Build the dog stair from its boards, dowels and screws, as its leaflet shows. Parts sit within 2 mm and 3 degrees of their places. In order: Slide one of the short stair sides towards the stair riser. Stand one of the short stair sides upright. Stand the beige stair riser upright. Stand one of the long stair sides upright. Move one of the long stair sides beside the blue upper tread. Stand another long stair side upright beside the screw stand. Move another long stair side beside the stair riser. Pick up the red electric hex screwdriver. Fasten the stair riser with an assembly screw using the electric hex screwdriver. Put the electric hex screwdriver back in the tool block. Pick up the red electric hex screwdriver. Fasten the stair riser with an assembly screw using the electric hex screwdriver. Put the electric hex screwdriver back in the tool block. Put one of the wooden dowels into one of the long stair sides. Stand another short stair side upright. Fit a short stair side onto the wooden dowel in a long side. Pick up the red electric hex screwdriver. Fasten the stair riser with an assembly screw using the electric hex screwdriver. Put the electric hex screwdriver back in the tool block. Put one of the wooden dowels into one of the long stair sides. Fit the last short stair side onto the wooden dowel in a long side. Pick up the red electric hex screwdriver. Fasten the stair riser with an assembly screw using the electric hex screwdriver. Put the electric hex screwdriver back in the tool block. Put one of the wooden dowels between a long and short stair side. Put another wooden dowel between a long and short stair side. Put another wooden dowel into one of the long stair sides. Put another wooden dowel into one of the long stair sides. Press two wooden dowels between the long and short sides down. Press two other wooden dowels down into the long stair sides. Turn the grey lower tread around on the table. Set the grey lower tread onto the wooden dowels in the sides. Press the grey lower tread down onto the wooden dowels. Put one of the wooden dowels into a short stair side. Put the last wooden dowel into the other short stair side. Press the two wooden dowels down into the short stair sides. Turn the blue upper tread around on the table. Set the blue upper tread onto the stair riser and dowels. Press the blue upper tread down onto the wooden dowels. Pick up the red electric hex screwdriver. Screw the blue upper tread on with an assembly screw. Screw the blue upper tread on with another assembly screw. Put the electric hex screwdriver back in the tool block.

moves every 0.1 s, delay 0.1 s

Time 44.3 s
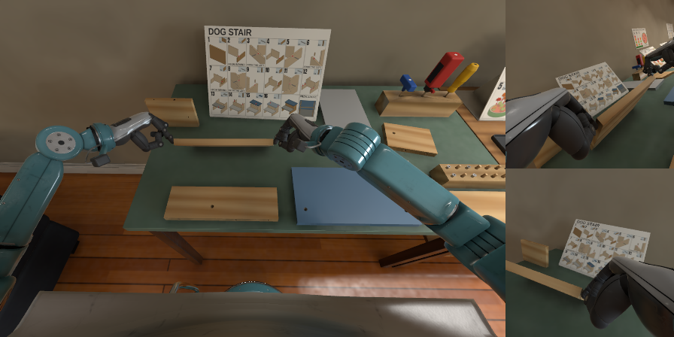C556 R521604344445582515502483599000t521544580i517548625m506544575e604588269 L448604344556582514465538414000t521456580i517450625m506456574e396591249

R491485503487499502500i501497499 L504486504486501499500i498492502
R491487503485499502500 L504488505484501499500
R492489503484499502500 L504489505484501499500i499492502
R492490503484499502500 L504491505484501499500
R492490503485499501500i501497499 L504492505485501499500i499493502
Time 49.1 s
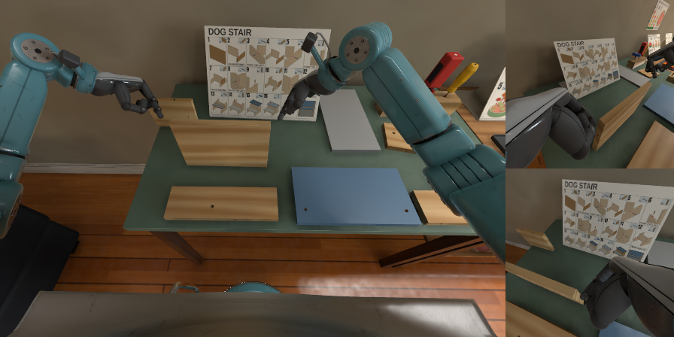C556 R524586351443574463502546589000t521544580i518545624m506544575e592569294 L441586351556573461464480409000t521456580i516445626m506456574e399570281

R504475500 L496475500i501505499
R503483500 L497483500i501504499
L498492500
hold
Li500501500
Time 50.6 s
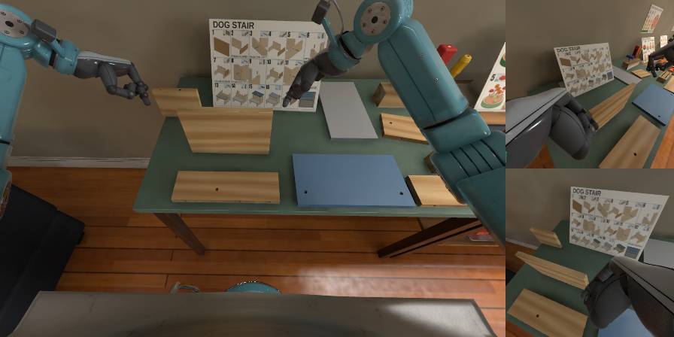C556 R525578351443574463502546589000t521544580i518548624m506544575e593566296 L440578352556573461464480409000t521456580i517452624m506456574e398567283

B471504500
B488502500
hold
hold
hold
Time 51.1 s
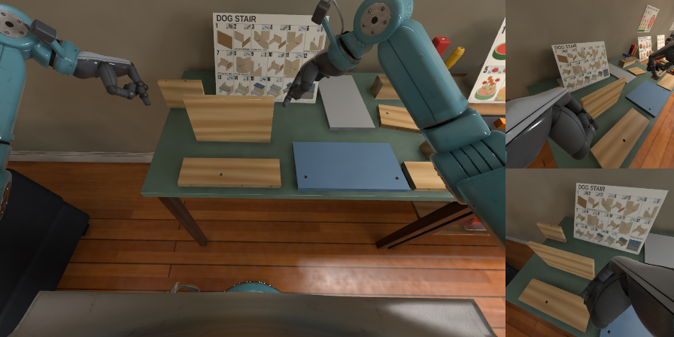C556 R525579350443573463502546589000t521544580i518548624m506544575e593565295 L440579351556573461464480409000t521456580i517452624m506456574e398567282

hold
hold
hold
R502513494506500500500 L500512494506500500500
R504525487512500500500 L501525487512500500500
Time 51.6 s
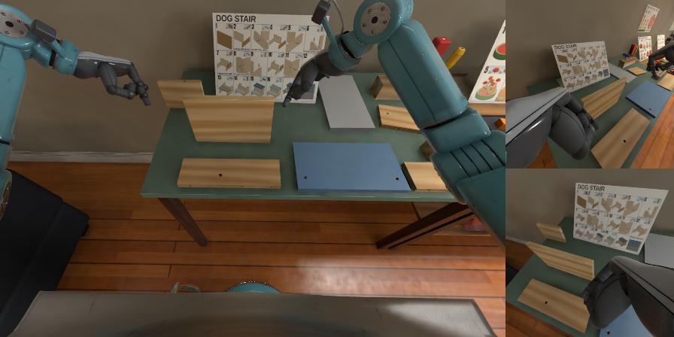C556 R526580350443575465502544590000t521544580i518548624m506544575e594567293 L440580351556574463464482408000t521456580i517452624m506456574e397568280

R505534481517500500500 L501535481516500500500
R505538480519500500500 L501538480518499499500
R505541479519500500500 L501541479519499499500
R505541479519500500500 L501541479519500500500
R506541479519499500500 L501541479519500500500
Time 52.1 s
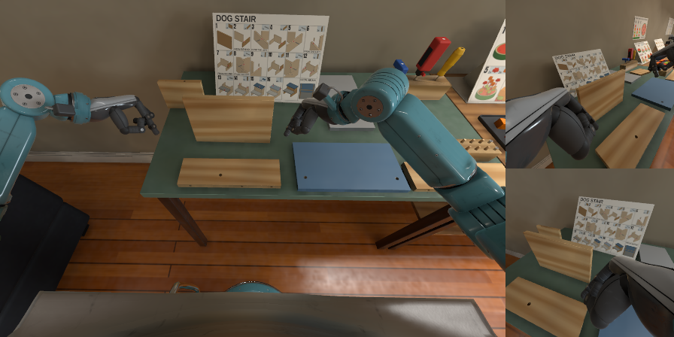C556 R528598342443582488502516599000t521544580i518548624m506544575e604580279 L441598343557581487465509407000t521456580i517452624m506456574e392581262

R506542479519499500500 L502542479519500500500
R505541479519500500500 L502541479519500499500
R504538480518500500500 L501539480518500499500
R504532483515500500500 L500533484515499500500
R504526488512500500500 L500526488511499501500
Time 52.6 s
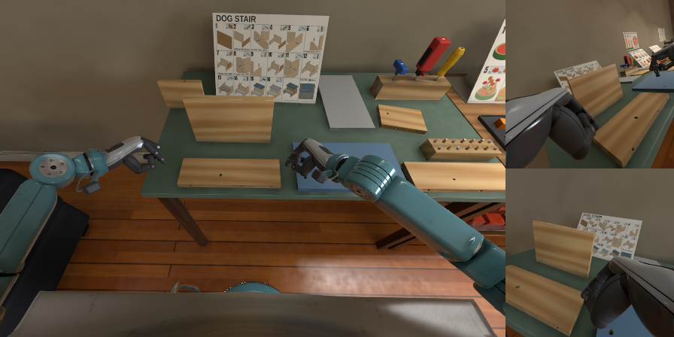C556 R531618332443581515501483598000t521544580i518548624m506544575e611591254 L441618333557581514465540415000t521456580i517452624m506456574e397593238

R502515493507500500500 L501515493506500501500
L500506497502500500500
L500501500
R500500501
hold
hold
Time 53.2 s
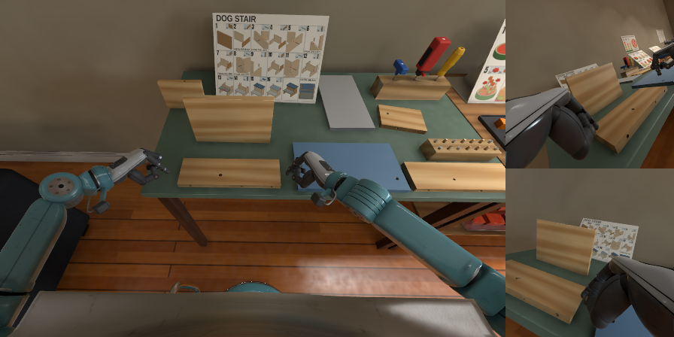C556 R532624330443580522501474597000t521544580i518548624m506544575e611595244 L441624331556580521466546418000t521456580i517452624m506456574e401597231

R499511500 L501510500
R498521500 L503520500500501500500
R498526499500500499500 L503525500
R498523500 L503523500
R498519500e495504499 L502519500
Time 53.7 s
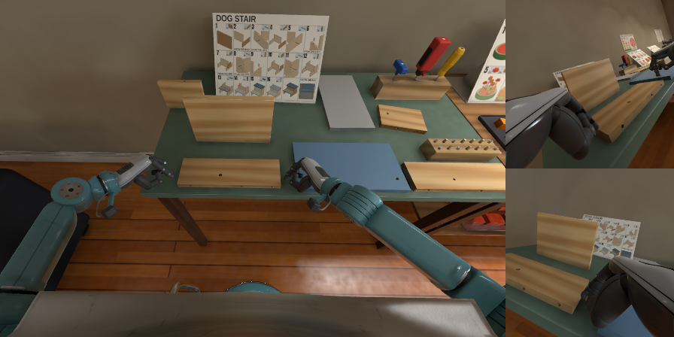C556 R531632330444580522501474597000t521544580i518548624m506544575e608597243 L442631331557580521465546419000t521456580i517452624m506456574e404599232

R498514500 L502514500
R498509500 L502508500
R496505500 L504505500
R495502500 L505503500
R494501500 L506501500
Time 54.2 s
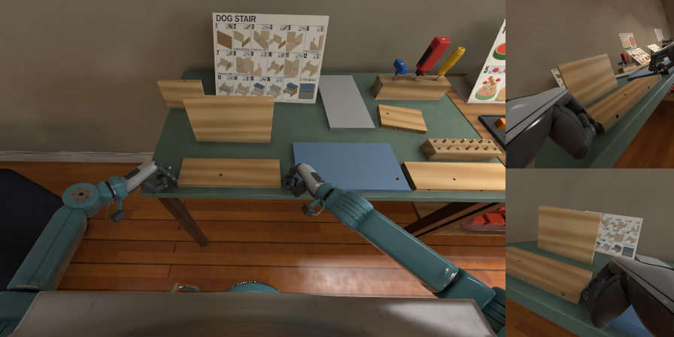C556 R530637330444580522501474597000t521544580i518547624m506544575e606598243 L444637331557580521465546419000t521456580i517453624m506456574e407601233

R494501500 L506501499
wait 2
Li499496501
hold
L505501499
Li499493502
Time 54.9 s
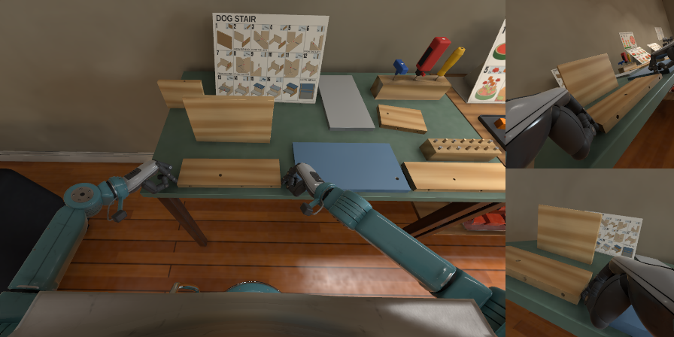C556 R529637330445580522501474597000t521544580i518547624m506544575e605599243 L444637331556580521465546418000t521456580i518456623m506456574e407601233

R495498499 L504498499i499492503
R496493499i499501500 L504494499
R496487500i499501500 L505488500i499494502
R496483500i499502501 L505484501i499493502
R495481501i499503501 L504482501i499492502
R495480502 L504480502
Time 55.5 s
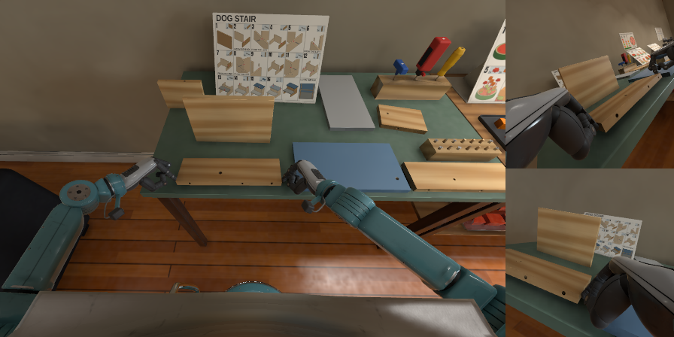C556 R530633331445581522501474597000t521544580i517548625m506544575e606598243 L444633331556580521465546418000t521456580i518455624m506456574e406600232

R496480504498499501500i500498499 L504480504497501499500
R496479505494499501500 L505480506494501499500
R496482506490499502500i500501500 L505482505490500499500i499491503
R495485505485500502500 L504485506485500499500
R495487505482500501500i500501500 L504489507482501499500i498491503
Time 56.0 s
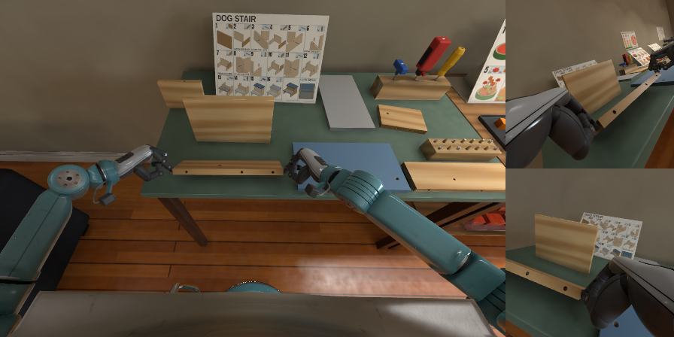C556 R530623333445582514501484599000t521544580i517546624m506544575e609593253 L444623334556582513465537414000t521456580i517454624m506456574e399595239

R495488507481499501500 L504490508481501499500i498491502
R495491507480499502500 L505492507480500499500
R495492507480499502500 L505492507479500500500i499493502
R495492507480499501500 L504493507479500500500i499493502
R495493507480499501500 L504494508480500500500i499492503
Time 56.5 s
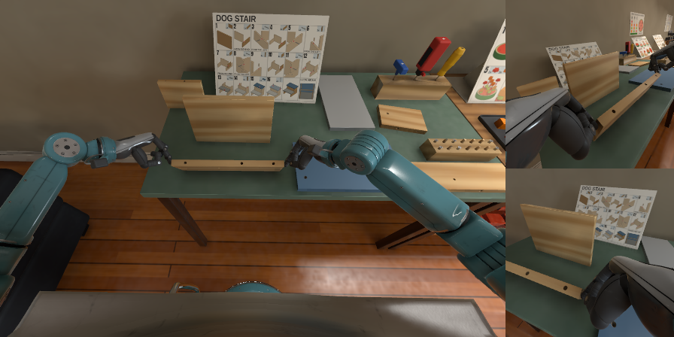C556 R530619336444582489502515599000t521544580i518546624m506544575e607588265 L444619337556582487465509407000t521456580i517452624m506456574e396590251

R495494507480499501500 L504497507480500499500i499493502
R495496508480499502500 L504497507480500499500i499494502
R495497506481500502500i499502501 L505498507482500499500
R495497505484500501500 L505498507484500500500i499495502
R495497503488500501500i499504501 L505498504488500500500
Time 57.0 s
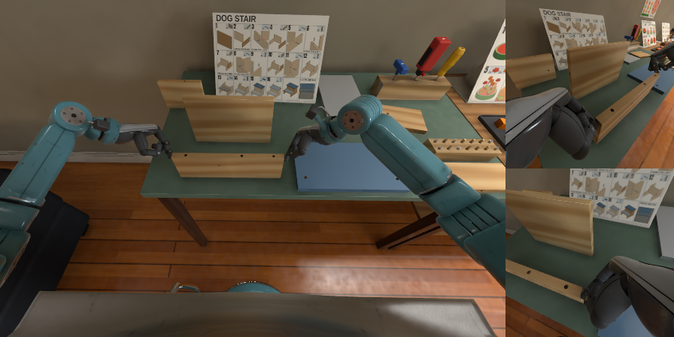C556 R530617339444572459502551586000t521544580i517547624m506544575e599583280 L444617340556572458465474410000t521456580i517449625m506456574e399583269

R495498501
Ri499503501 L505500500498501499500i500497501
R495500499i499502501 L504501500i500498501
R495501499 L504502500i500498500
R495503499i500499500 L504503500i500498501
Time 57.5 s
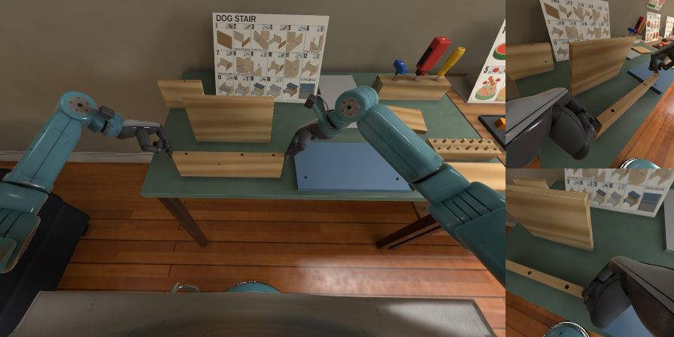C556 R530617339444568454502557582000t521544580i517550625m506544575e598582282 L444617341555568452465467412000t521456580i517451625m506456574e401582272

R495503500500499501500 L504504500
R496504500 L504503500
R496503500i500502500 L505503499i500498501
R496503499 L505502499i500498501
hold
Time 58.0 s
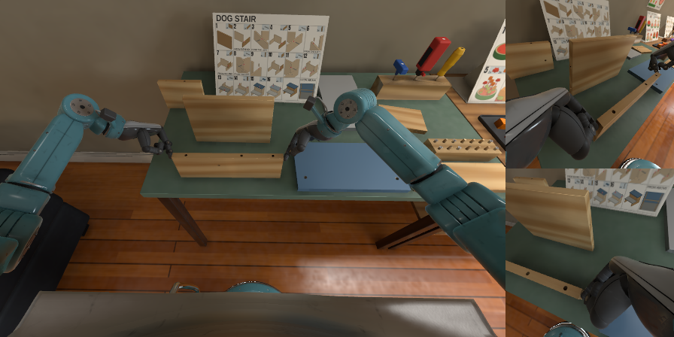C556 R529619340444568453501557582000t521544580i518545624m506544575e597582282 L444619341555568452465467412000t521456580i518455624m506456574e401583272

Ri499504501 Li499494502
Li499492502
hold
Li499491502
R497500499i499505502 L503501499i499492502
R504499499i499506502 L496500499
R511497498i499506502 L489497500
R514486499 L486485500i499494502
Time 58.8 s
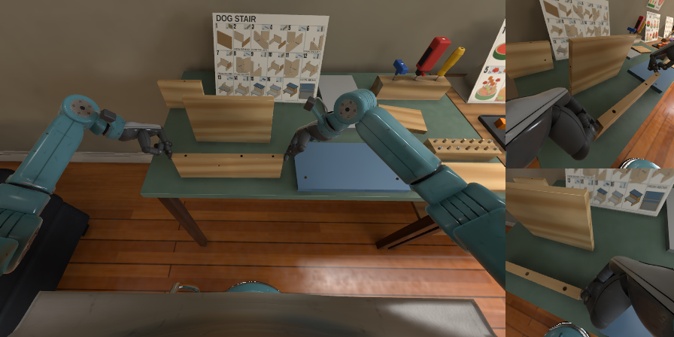C556 R530618340443568453501557582000t521544580i517547624m506544575e597582281 L443619341556568452465467413000t521456580i517453624m506456574e401583272

R511472499i500501500 L489471500i499498501
R507462500i500498499 L493462500i500501500
R505459500 L495460500
R505462500i500502501 L495462500
R504466500i500502501 L496466500
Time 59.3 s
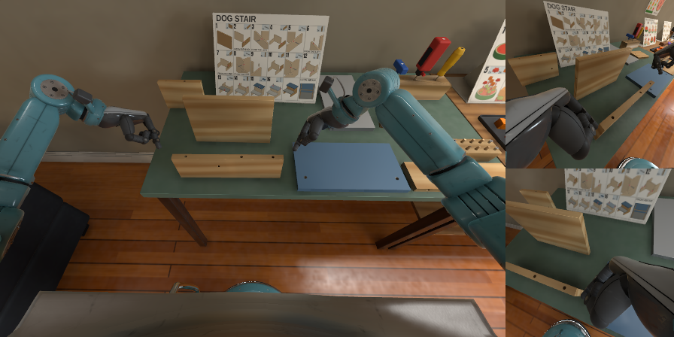C556 R535604339443568453501557582000t521544580i518546624m506544575e602577283 L438604341556568452465467412000t521456580i517451625m506456574e397578272

R503472500 L497472500
R502479501 L498479500
R501488500 L499489500
R500495500
L500499500
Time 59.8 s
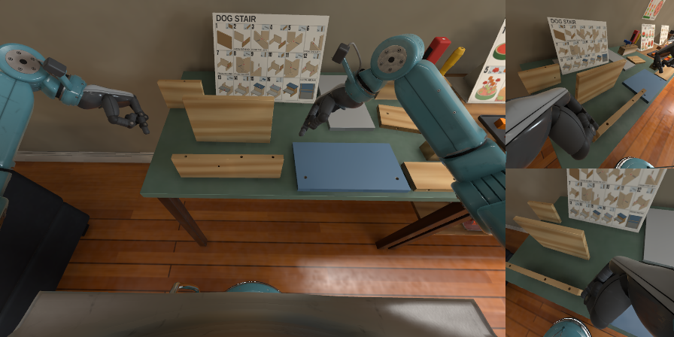C556 R536591339443568453501557582000t521544580i518548625m506544575e603572286 L437591341556568452465467412000t521456580i517453624m506456574e395573275

hold
hold
B501497501
B501488505
B502474509
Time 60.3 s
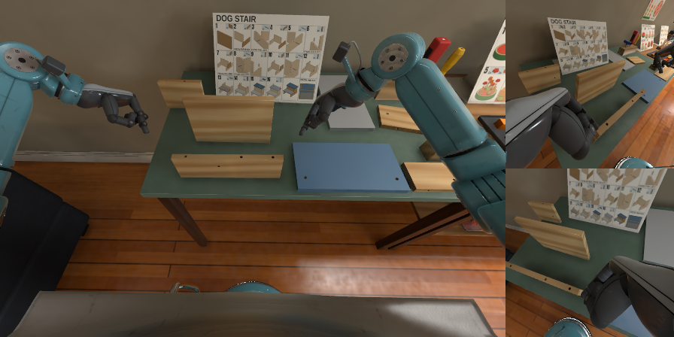C556 R537591339444568453501557582000t521544580i518548625m506544575e603572286 L437591341556568452465467412000t521456580i517453624m506456574e395573275

B502461514
B503451517
B504443520
B505439522
B505438523
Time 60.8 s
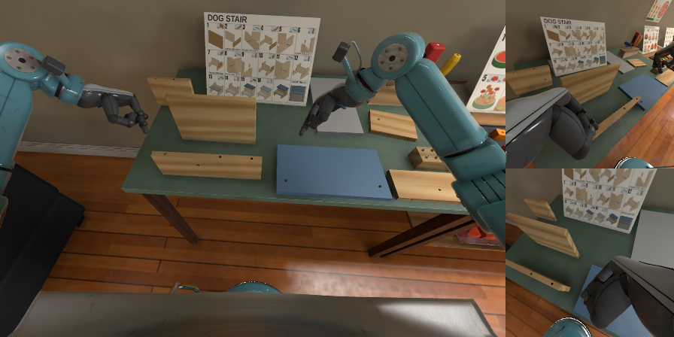C556 R536591339444568453501557582000t521544580i518548625m506544575e600572285 L437591341556568452465467412000t521456580i517453624m506456574e392573276

B505441522
B504446520
B503454517
B502465513
B501477508
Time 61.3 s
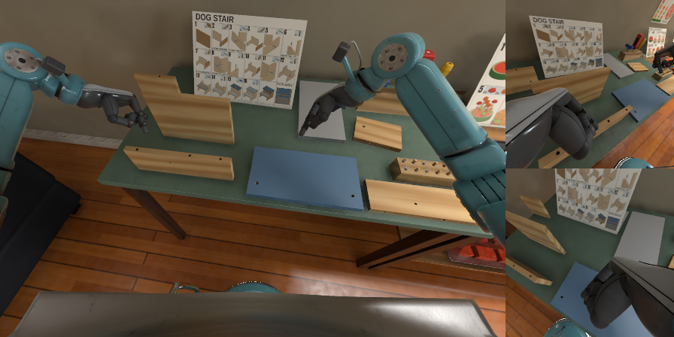C556 R536591339443568453501557582000t521544580i518548625m506544575e600572285 L437591341556568452465467412000t521456580i517453624m506456574e393573275

B501490503
L498501500
hold
hold
hold
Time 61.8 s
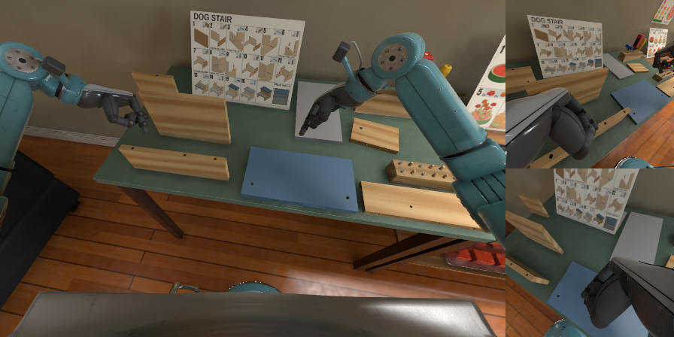C556 R536591339443568453501557582000t521544580i518548625m506544575e603572286 L437591341556568452465467412000t521456580i517453624m506456574e395573275

hold
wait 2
Lt500500506i499492502m500500503
Lt498506525i498474504m499498519
Lt496527542i500461504m498477542
Lt495550536i502451499m498453544
